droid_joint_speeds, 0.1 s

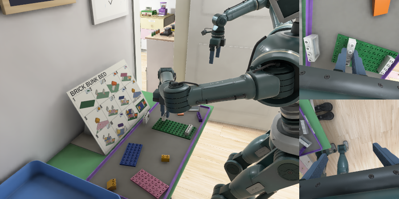R joints -29 129 30 120 118 -69 44, 380 -277 229, 0 0 -100, 0 -100 0, 110. L joints 79 35 -92 94 -99 82 -22, 473 144 60, -1 -1 -100, -99 -14 1, 14. Torso joints 391. Base. Camera 54 998 675, 45 -75 -49, -86 -51 -1

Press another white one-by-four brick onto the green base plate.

[0.00, -0.01, -0.01, -0.01, 0.00, 0.00, -0.01, 0.00, -0.08, 0.19, -0.06, 0.20, -0.10, -0.10, -0.21, 0.93, 0.000, 0.000, 0.000, 0.00]
